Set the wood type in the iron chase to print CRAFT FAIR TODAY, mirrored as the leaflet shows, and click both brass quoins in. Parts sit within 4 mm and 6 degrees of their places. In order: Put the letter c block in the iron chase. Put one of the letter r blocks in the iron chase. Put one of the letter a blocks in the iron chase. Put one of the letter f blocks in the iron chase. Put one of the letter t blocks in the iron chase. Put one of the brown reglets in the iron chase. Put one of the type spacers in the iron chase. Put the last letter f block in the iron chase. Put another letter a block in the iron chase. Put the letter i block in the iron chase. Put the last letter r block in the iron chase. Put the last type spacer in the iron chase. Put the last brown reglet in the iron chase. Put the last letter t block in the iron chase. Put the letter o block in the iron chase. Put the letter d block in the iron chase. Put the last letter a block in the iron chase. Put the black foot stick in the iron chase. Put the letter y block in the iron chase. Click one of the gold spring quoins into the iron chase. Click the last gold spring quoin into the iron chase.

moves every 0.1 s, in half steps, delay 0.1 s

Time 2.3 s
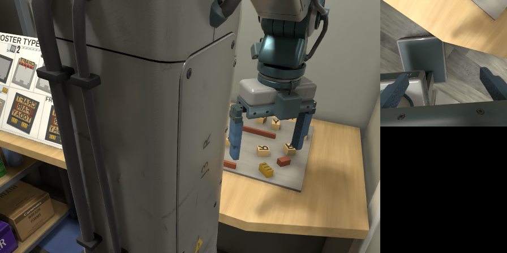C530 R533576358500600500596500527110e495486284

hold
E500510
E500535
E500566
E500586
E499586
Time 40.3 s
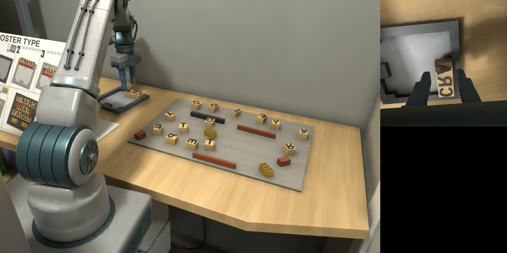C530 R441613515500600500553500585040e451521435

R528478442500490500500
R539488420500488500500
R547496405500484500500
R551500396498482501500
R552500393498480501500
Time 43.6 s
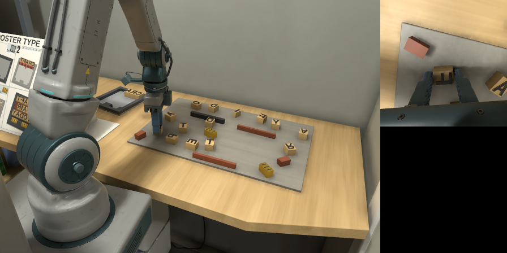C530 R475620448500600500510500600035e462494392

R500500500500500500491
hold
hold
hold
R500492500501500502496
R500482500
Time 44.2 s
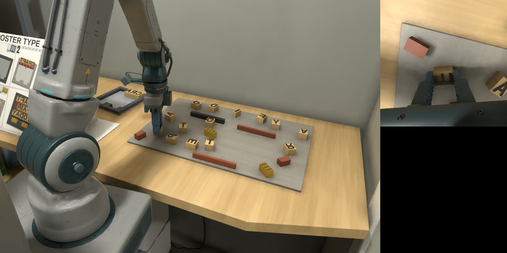C530 R475620448500600499510500600030e462494392

R500470500
R498460501
R496454509
R491456516500504500500
R479466538500508500500
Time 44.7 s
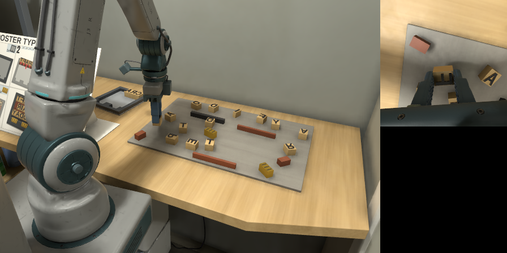C530 R475611449500600500510500600030e459491387

R468476560500512500500
R455488585500514500500
R446496599500518500500
R441500606500520500500
R440502609500520500500
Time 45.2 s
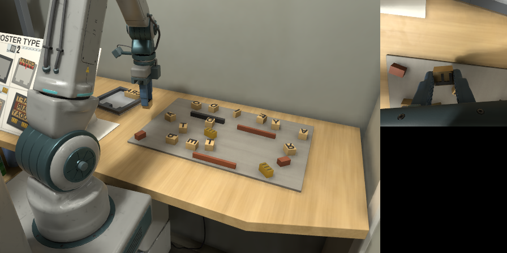C530 R464606468500600499523501597030e459494395

R441504611502520499500
R441506611502520499500
R439508612502520499500
R438514610502520499500
R441518606503520501500
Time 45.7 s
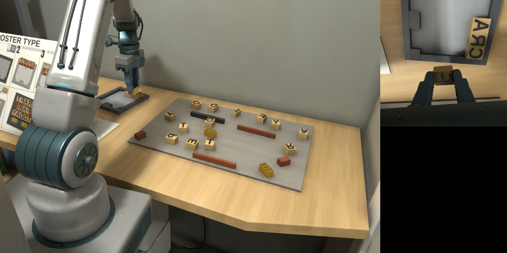C530 R448608497500600499540500592030e456505417

R444518600503518501500
R455518583500516500500
R466518563500512500500
R481512537
R491506518503502501500
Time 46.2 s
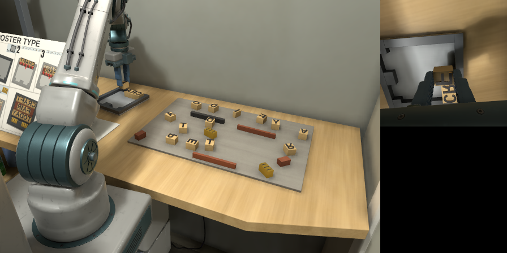C530 R435613518500600499553501585030e449522436

hold
hold
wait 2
R500506500
R500514500
R500522500
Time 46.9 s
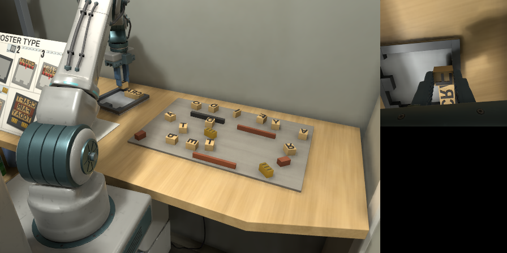C530 R435614519500600500553500585030e448524437

R500526500
R500524500
R500518500
R500512500
R502506499
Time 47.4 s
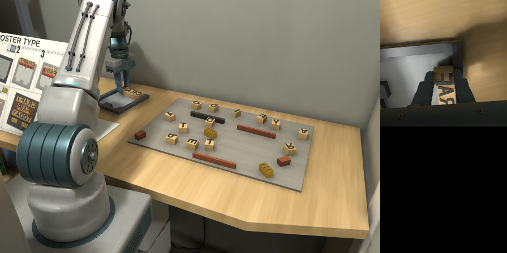C530 R435619519500600500553500585030e448526439

R504502500
R507500501
hold
hold
hold
